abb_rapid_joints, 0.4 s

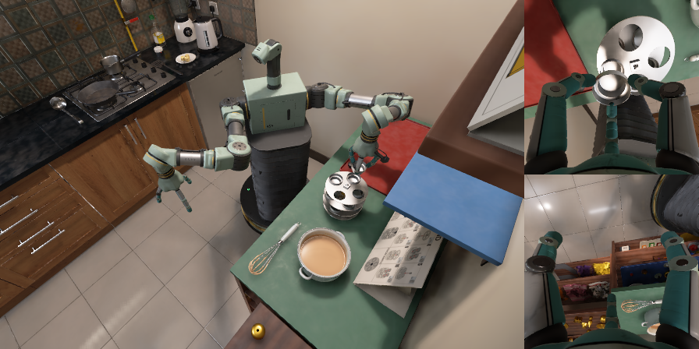R joints 98 -4 74 94 31 134 -52, 427 -485 188, 0 0 -100, 0 100 0, 142, tips 0 -82 147, 71 41 147, -71 41 147. L joints 105 47 -78 101 -130 143 -36, 466 258 233, 0 0 -100, 78 -62 0, 53, tips 0 35 146, 30 -17 146, -29 -17 146. Torso joints 245. Base. Camera 1110 -201 1069, -63 6 -77, 17 98 -6
T_ROB_R: MoveAbsJ [97.6,-4.3,74.1,94.2,31.4,134.0,-51.8], vmax, fine, tool0;
T_ROB_R: g_MoveTo 142.1;
T_ROB_R: Set_thumb [0.0,-81.8,146.7];
T_ROB_R: Set_index [70.7,40.8,146.7];
T_ROB_R: Set_middle [-70.7,40.8,146.7];
T_ROB_L: MoveAbsJ [105.3,46.6,-78.1,100.9,-130.3,142.6,-36.1], vmax, fine, tool0;
T_ROB_L: g_MoveTo 52.7;
T_ROB_L: Set_thumb [0.0,34.9,146.2];
T_ROB_L: Set_index [29.8,-17.0,146.2];
T_ROB_L: Set_middle [-29.4,-16.7,146.0];
Set_torso [245.2];
Set_base [0.0,0.0,0.0];

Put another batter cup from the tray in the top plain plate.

T_ROB_R: MoveAbsJ [97.7,-4.4,74.2,94.3,31.4,133.9,-51.8], vmax, fine, tool0;
T_ROB_L: MoveAbsJ [99.7,32.2,-77.2,89.0,-133.7,137.0,-29.2], vmax, fine, tool0;
T_ROB_L: g_MoveTo 37.7;
T_ROB_L: Set_thumb [0.0,26.3,144.1];
T_ROB_L: Set_index [19.2,-11.1,143.2];
T_ROB_L: Set_middle [-19.5,-11.5,143.0];
Set_base [0.1,-0.2,0.0];
